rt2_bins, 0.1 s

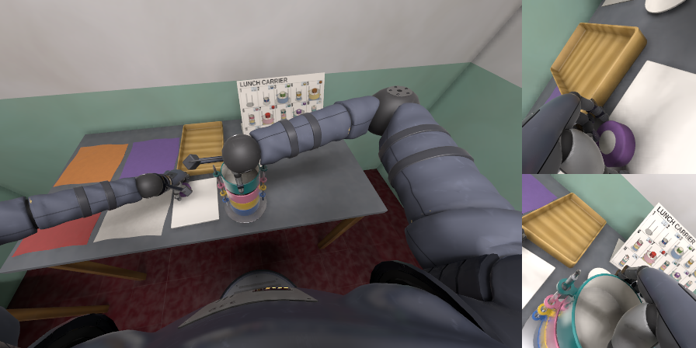R 451 8 218, 0 0 -100, 100 1 0, 96, tips 15 -21 118, 21 113 119, 4 112 123, -13 108 121, -29 105 101. L 538 253 29, 4 13 -99, -96 29 0, 50, tips 15 -3 124, 15 -91 125, 6 -43 74, -10 -40 66, -21 -40 59. Base. Head -9 54. Camera 122 -11 656, 58 -9 -81, -15 -99 0

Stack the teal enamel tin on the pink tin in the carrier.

0 128 128 126 128 128 128 0 128 128 128 128 128 128 128 128 128 128 128 128 128 128 128 128 128 128 128 128 128 123 128 128 128 128 128 128 128 128 128 128 128 128 128 128 128 128 128 128 128 128
